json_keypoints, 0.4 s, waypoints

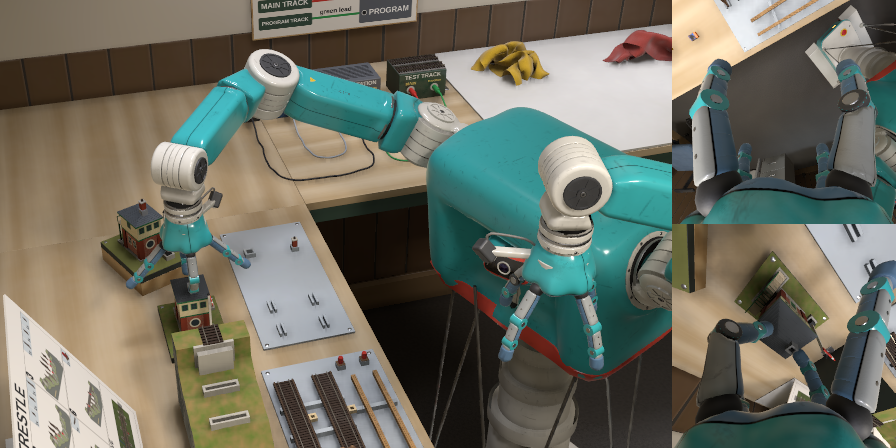R 570 -283 911, 0 -1 -100, 34 94 -1, 35, tips 0 -25 121, 94 0 110, 0 24 121, -95 0 110. L 412 325 1132, 0 0 -100, 0 -100 0, 126, tips 0 73 123, 73 0 123, 0 -73 123, -73 0 123. Base. Camera 1197 927 1919, -51 -66 -56, -80 60 1
{"right": {"points": [570.7, -282.4, 1030.6, 561.0, -309.1, 910.8, 579.6, -257.1, 910.5], "thumb": [0.0, -24.6, 120.8], "index": [94.5, 0.0, 110.2], "middle": [0.0, 24.0, 120.6], "ring": [-94.6, 0.0, 110.0]}, "left": {"points": [412.1, 325.7, 1252.1, 412.0, 252.2, 1132.3, 411.8, 398.3, 1131.8], "thumb": [0.0, 72.7, 123.1], "index": [72.8, 0.0, 123.1], "middle": [0.0, -72.8, 123.1], "ring": [-72.8, 0.0, 123.1]}, "base": [0.0, 0.0, 0.000]}

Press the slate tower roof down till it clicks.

{"right": {"points": [571.0, -283.3, 1024.4, 559.3, -315.5, 904.6, 581.8, -252.5, 904.1], "thumb": [0.0, -29.0, 122.6], "index": [95.0, 0.0, 109.4], "middle": [0.0, 31.0, 123.7], "ring": [-96.5, 0.0, 108.1]}, "left": {"points": [412.1, 325.4, 1252.1, 412.0, 252.0, 1132.4, 411.8, 398.1, 1131.9]}}
